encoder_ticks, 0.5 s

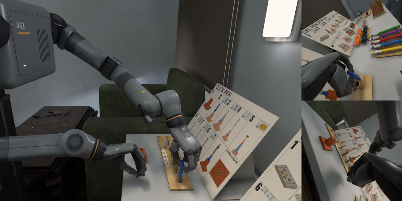R joints -26 11 -30 111 -33 -21 9, 468 -121 52, 55 -14 -82, 75 52 41, 0, tips 17 41 123, 24 52 125, 6 50 124, -13 51 121. L joints 55 15 -69 69 46 -43 18, 614 -121 67, 0 -1 -100, -64 76 -1, 0, tips 17 -33 107, 25 -55 109, 6 -44 69, -13 -41 61. Torso joints 667. Base. Camera 503 -678 466, 0 95 -30, 100 1 3
1755,2172,1704,3309,1673,1812,2147,0,17,41,123,24,52,125,6,50,124,-13,51,121,2671,2218,1260,2833,2575,1559,2255,0,17,-33,107,25,-55,109,6,-44,69,-13,-41,61,667,0,0,2048

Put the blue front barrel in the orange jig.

1752,2168,1707,3307,1667,1820,2147,0,17,43,123,24,50,124,6,50,123,-13,52,121,2615,2351,1289,3063,2529,1481,2312,0,18,-38,105,25,-50,106,6,-44,64,-13,-42,57,667,0,0,2048
